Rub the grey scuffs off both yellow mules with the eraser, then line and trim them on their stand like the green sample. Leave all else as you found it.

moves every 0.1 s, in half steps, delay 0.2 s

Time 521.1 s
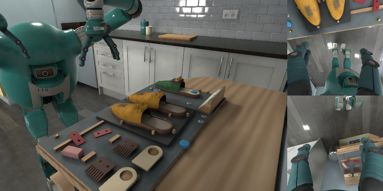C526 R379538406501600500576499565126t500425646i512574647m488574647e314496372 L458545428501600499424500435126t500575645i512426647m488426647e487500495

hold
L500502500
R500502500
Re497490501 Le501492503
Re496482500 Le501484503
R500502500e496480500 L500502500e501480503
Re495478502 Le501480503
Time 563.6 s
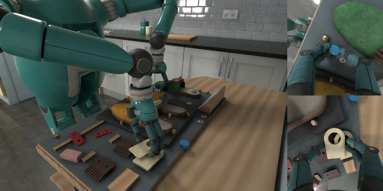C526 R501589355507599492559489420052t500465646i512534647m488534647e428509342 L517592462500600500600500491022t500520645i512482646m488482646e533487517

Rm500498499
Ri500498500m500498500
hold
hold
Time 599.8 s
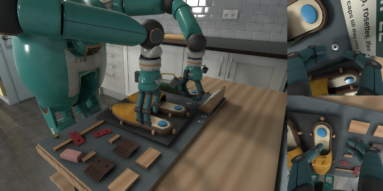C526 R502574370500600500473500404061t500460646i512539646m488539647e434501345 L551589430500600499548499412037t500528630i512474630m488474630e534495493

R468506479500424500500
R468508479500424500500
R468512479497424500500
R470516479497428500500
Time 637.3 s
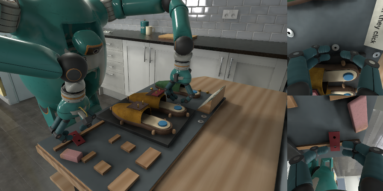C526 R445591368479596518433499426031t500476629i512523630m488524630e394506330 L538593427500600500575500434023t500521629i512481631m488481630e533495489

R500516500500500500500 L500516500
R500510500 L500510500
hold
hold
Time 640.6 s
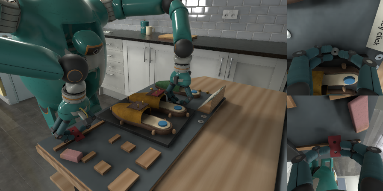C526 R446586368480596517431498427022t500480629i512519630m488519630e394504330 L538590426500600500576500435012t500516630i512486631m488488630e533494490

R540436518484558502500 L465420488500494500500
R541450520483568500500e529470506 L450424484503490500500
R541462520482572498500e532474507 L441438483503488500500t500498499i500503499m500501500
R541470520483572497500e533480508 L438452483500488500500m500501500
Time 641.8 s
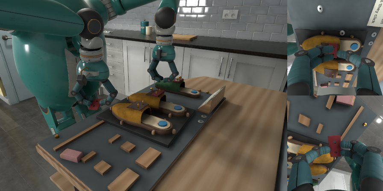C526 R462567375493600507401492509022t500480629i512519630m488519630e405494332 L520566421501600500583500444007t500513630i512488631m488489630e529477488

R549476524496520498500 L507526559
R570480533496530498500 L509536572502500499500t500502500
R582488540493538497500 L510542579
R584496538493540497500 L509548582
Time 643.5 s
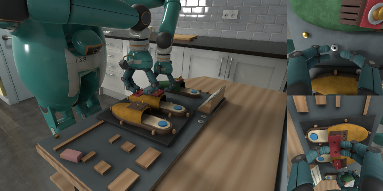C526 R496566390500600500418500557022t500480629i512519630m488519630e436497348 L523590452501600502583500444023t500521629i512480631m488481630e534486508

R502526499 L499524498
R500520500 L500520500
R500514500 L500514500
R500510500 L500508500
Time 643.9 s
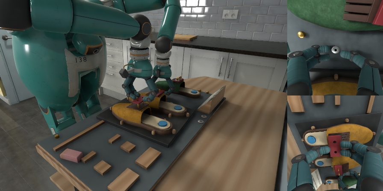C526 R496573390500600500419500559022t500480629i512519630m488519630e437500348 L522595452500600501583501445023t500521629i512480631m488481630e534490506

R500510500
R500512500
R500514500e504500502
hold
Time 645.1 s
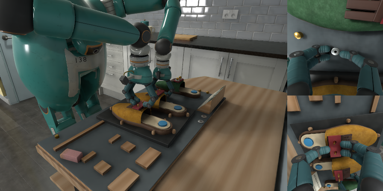C526 R496577390500600500419500559022t500480629i512519631m488519630e437501348 L522596451500600501583500445017t500517630i512483631m488483631e534490506

Ri500504500 Li500505500m500505500
Rt500498500 L498504501503500500500t500501499i500501499m500500499
Lt500499498i500502498m500500499
Lt500498498i500503498m500500499
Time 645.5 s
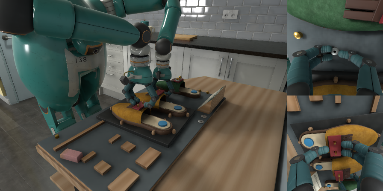C526 R496577390500600500419500559029t500477629i512522630m488523630e437501348 L522596451500600501583500445012t500516630i512486631m488488631e534490506

R497496500 Lm500501499
R486482498 Lt500497499i500504499m500502499
R470470492500498500500
R441472483500494500500 L500500500
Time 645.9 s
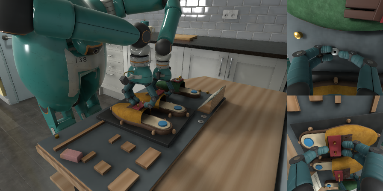C526 R495576390500600500419500559030t500476629i512523630m488523630e436500347 L522597451500600502583501445012t500516629i512486630m488488630e534490505

R412484477501488502500 L500498500
R394498472501484502500 L498492501
R385510469501484502500 L498486501t500498500m500500501
R382518469502482503500 L500488500t500499500i500503499
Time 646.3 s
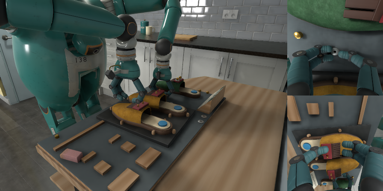C526 R480571386500600500415500553030t500476629i512523630m488523630e422496338 L522596451500600502583501445011t500516629i512486631m488489629e534490506

R382524469502482503500
R385530469502482503500
R387536470502482503500e398494484 Lt500498500i500503499
R397538473501484502500
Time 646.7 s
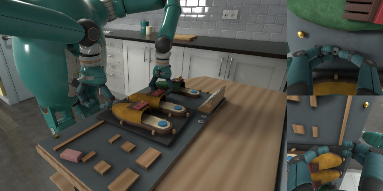C526 R454576379499600502409498542030t500476629i512523630m488523630e398496331 L522594451500600502583501445011t500516629i512486631m488489630e534489506

R412538477501488502500 Lt500497499i500504498m500501499
R433536482501492502500 Lt500498499m500501500
R454534486500494503500
R473528493 Lt500497498
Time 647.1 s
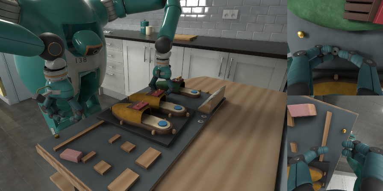C526 R433584374497600503405497531030t500476629i512523630m488523630e379496330 L522594451500600502583501445011t500516630i512486631m488489630e534489506

R488518497
R496508498 Lm500501499
R500504500500500500500
hold
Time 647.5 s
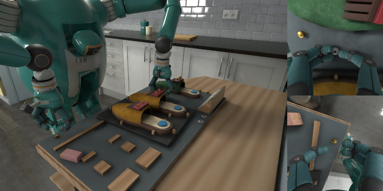C526 R428589373497600503405496529030t500476629i512523630m488523630e377498330 L522594452500600502583501445011t500516630i512486631m488489630e534489506

R500500500
L500496500
L500478497
L500454493t500496498e492468506
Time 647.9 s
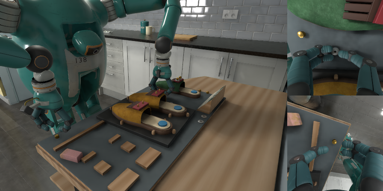C526 R428589373497600503404496529030t500476629i512523630m488523630e377498330 L522594452500600502583501445011t500516630i512487631m488489630e534489506

L497432478e490456500
L493420459i500504498e490454490
L487424438498500501500e491464467
L486426419
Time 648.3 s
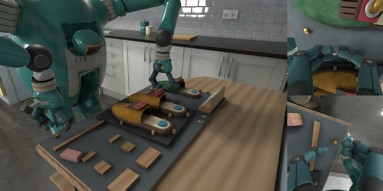C526 R428589373497600503404496529030t500476629i512523630m488523630e377498330 L521582448500600502583501445011t500516630i512487631m488489630e532481506

L483442414
L484458418
L487476430
L491488445497500500500
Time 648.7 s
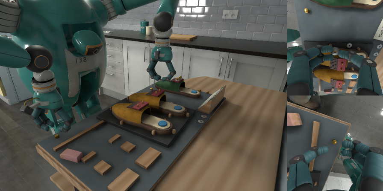C526 R428589372497600503404496529030t500476629i512523630m488523630e377498330 L518568431500600501583500445011t500516630i512487631m488489630e530476493

L493498466
L496502481
hold
L500502497
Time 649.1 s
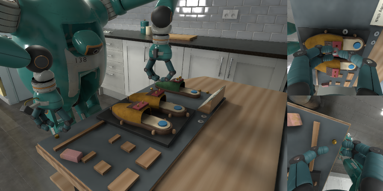C526 R428589373497600503404496529030t500476629i512523630m488523630e377498330 L516566420500600500583500445011t500516630i512487631m488489630e529476486

hold
hold
L502518499504500499500
L504534499508500497500
L504534499
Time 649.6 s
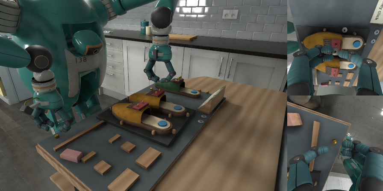C526 R428589373497600503404496529030t500476629i512523630m488523630e377498330 L516566419501600500583500445011t500516630i512487631m488489630e528477485

L502524499
L500516500
L498510501
L500508500
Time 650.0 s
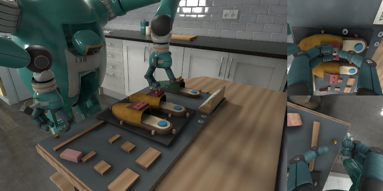C526 R428589373497600503404496529030t500476629i512523630m488523630e377498330 L517573419502600503583500445011t500516630i512487631m488489630e529481482

L500508500
L500510500
L500508500
L500504500
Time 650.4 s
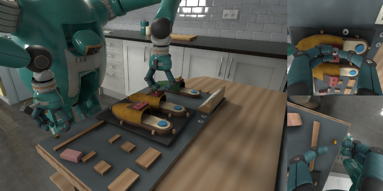C526 R428589372497600503404496529030t500476629i512523630m488523630e377498330 L517575419502600503583500445011t500516630i512487631m488489630e529482481

L500502500
hold
hold
Lt500497498i500503498m500501500
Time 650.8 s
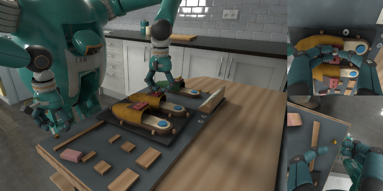C526 R428589373497600503404496529030t500476629i512523630m488523630e377498330 L517576419502600503583500445011t500516630i512487631m488489630e529482481

Lt500499500i500501500
Lt500501500i500499500m500499500
Lt500503500i500498500m500498500
Lt500504500i500496500m500496500
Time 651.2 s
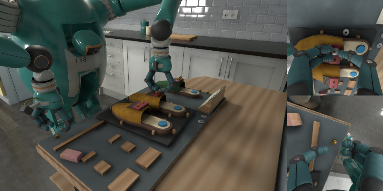C526 R428589373497600503404496529030t500476629i512523630m488523630e377498330 L517576419502600503583500445011t500516630i512486631m488489630e529482481

Lt500504500i500495500m500494500
Lt500502500m500494501
hold
hold
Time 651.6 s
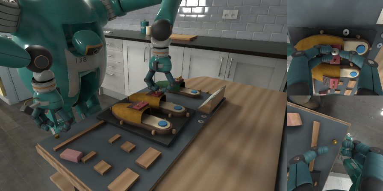C526 R428589373497600503404496529030t500476629i512523630m488523630e377498330 L517576419502600503583500445019t500520630i512483631m488485630e529482481

Lm500499500
hold
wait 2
L515488490500492500500
L531480478500482500500e493492490
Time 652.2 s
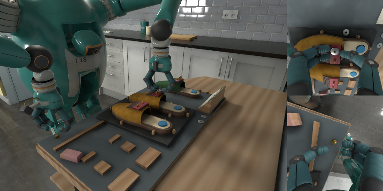C526 R428589373497600503404496529030t500476629i512523630m488523630e377498330 L517576419502600503583500445021t500520630i512481631m488482631e529482481

L547486466500464500500
L562496456497446500500
L569510448497436500500
L573514448496432498500
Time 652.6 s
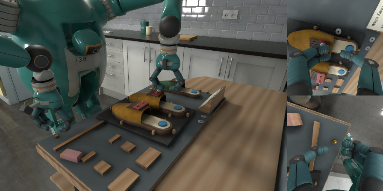C526 R428589373497600503405496529030t500476629i512523630m488523630e377498330 L527573412501600503595500469021t500520630i512481631m488482631e527483478

L573522448496430498500
L573526448497430500500
L565534454497438500500
L557538459497448500500
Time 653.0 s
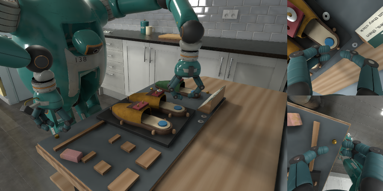C526 R428589373497600503404496529030t500476629i512523630m488523630e377498330 L543577401500600501598500522021t500520630i512481631m488482631e524493467

L546542467497460500500
L533542477496476498500
L519532489499490498500
L509520496499496498500
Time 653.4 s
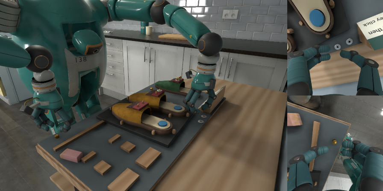C526 R428589372497600503404496529030t500476629i512523630m488523630e377498330 L553586393500600499587501550021t500520630i512481631m488482631e517507456

L503510498
hold
L500502500
hold
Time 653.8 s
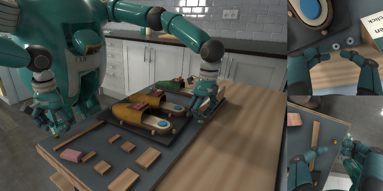C526 R428589373497600503404496529030t500476629i512523630m488523630e377498330 L554589393500600499586501551021t500520630i512481631m488482631e515511454

hold
L501508502
L504520502
L502528503
L501528502
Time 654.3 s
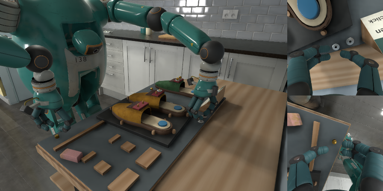C526 R428589373497600503404496529030t500476629i512523630m488523630e377498330 L554591393500600499586500551021t500520630i512481631m488482631e514513454

L500522500
L500516500
L500508500e497508495
Li500501500e502502499
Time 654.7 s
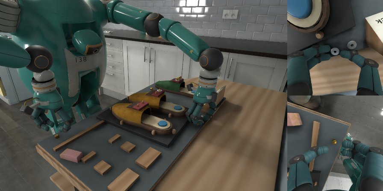C526 R428589373497600503404496529030t500476629i512523630m488523630e377498330 L555596393500600498586500551021t500520629i512481631m488482631e512517452

hold
hold
L500506500501500502500t500495500i500505500m500505500
hold
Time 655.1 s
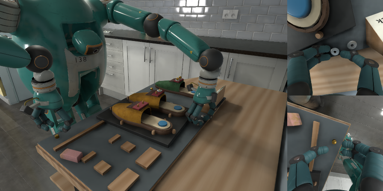C526 R428589373497600503404496529030t500476629i512523630m488523630e377498330 L555596393501600499586500551021t500520629i512481631m488482631e512517452

L497506500501500502500i500505500m500505500
L498504501t500497500i500505500m500505500
Lt500497500i500505500m500505500
Lt500502500i500502500m500501500
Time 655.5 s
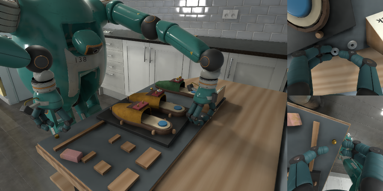C526 R428589373497600503404496529030t500476629i512523630m488523630e377498330 L555596393500600499586501551013t500516629i512486631m488486631e509519449

Lt500500499i500502499
Lt500498498i500503498m500501498
Li500502499m500501499
Lt500497499i500503499m500502499
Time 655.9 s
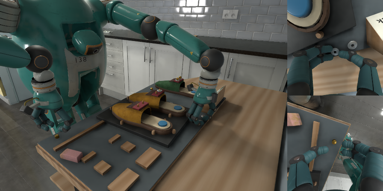C526 R428589373497600503404496529030t500476629i512523630m488523630e377498330 L555596393499600499586501551011t500516628i512486630m488488630e509519449

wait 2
R501510502500508500500t500506500i500495500m500495500 Li500504499
R502522503500514500500
R502528503 L500502500
R501526502t500503500i500496500m500496500 L500500500
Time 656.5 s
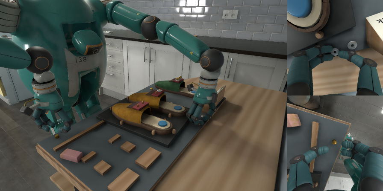C526 R428591373497600503406496534024t500480629i512520630m488520630e378499330 L555596393500600499586501551011t500516628i512486630m488488630e509519450

R502520499499502498500t500498500i500499500m500499500 L500492500
R500514500t500500499i500498499m500498499 L501486502
R500508500500500500500t500498500i500499500m500500501 L501488502
Rt500501500i500498500m500498500
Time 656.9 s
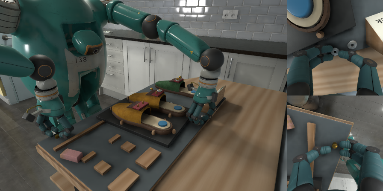C526 R428596373497600503407497536020t500481629i512517630m488517630e379503330 L555594393500600500586501551011t500516629i512487631m488489630e511517451

Rt500502501i500499501m500499501
Rt500502500i500499500m500499500
Rt500504499i500498499m500497499 L500496500
Rt500501500i500500501m500499500 L496476501
Ri500500501m500500501 L492454503500504500500
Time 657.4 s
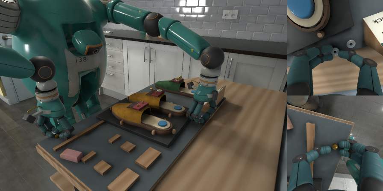C526 R428596373497600503407496536017t500482629i512516630m488516631e379503330 L555594393500600500586501551011t500516629i512487631m488489630e512516452

Rt500499501i500501501m500501501 L481444511500512500500
Rm500501500 L466444517500522500500
L453440524500532500500
Ri500501500 L437442532500548500500
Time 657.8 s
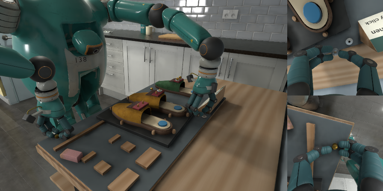C526 R428596373497600503407496536015t500483629i512516631m488516631e379503330 L551584395500600500589500546011t500516629i512487631m488489630e520501460

L423444540500562500500
L413454543501570502500
L410462542501574502500
L416472540501570502500
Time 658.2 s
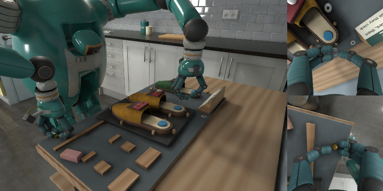C526 R428596373497600503407496536016t500483629i512516631m488516630e379503330 L537571402501600499600499508011t500516629i512487631m488489630e526485473

Rt500499501 L425480536501564502500
L439490531501550502500
L450494523501536502500
L466500514501524502500
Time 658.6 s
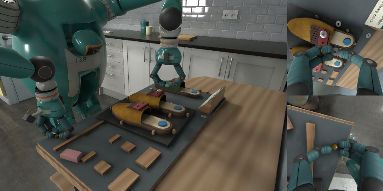C526 R428596373497600503407496536016t500483629i512516631m488516630e379503330 L519566411500600500591500458011t500516629i512487631m488489630e527479479

L481504508500512500500e497492500
L493504505
L498500501501500502500
hold
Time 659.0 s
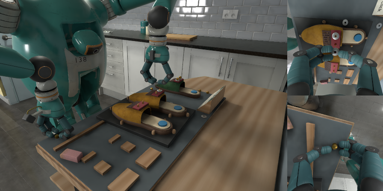C526 R428596373497600503407496536016t500483629i512516631m488516630e379503330 L513566414500600500583499445011t500516629i512487631m488489630e527477480

hold
L503518500502500499500i500504497m500501500
Rt500499501 L506534501
L504534499502498499500
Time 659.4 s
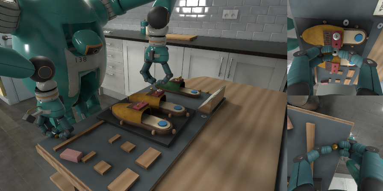C526 R428596373497600503407497536016t500483629i512516631m488516630e379503330 L513566414500600500584500445011t500516629i512487631m488489630e527478479

L502524499
Rt500498501 L500516500
L500510500
L500508500
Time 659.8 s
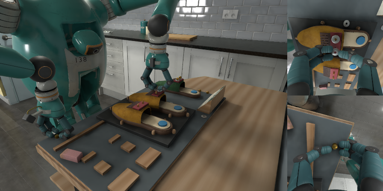C526 R428596373497600503407497536016t500483629i512516631m488516630e379503330 L513573414501600501584500446011t500516629i512488630m488488630e527481478

L500508500
L500510500
L500510500
hold
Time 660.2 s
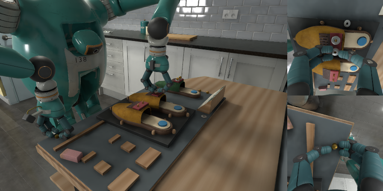C526 R428596373497600503407497536016t500483630i512516631m488516630e379503330 L513575414501600501584500446011t500516629i512488630m488488630e527482477

hold
hold
Rt500504500i500495500m500495500 Lt500498500i500501500
Rt500505500 Lt500500499i500501500m500501500
Ri500495500m500495500 Lt500502500i500498500m500498500
